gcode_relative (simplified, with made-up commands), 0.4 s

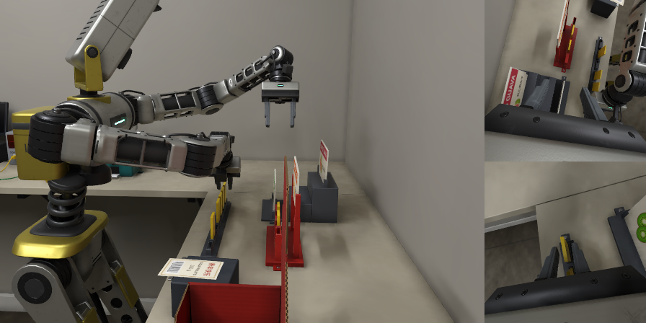R 345 297 928, 0 61 -79, 100 -1 0, 26. L 518 218 1144, 0 -46 -89, -100 1 0, 60. Base. Camera 487 -1107 1331, -6 97 -22, 100 6 0

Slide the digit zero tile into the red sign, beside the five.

T1 G91 G1 X0.1 Y-0.1 Z-0.5 A0.0 B0.0 C0.0 S0.0
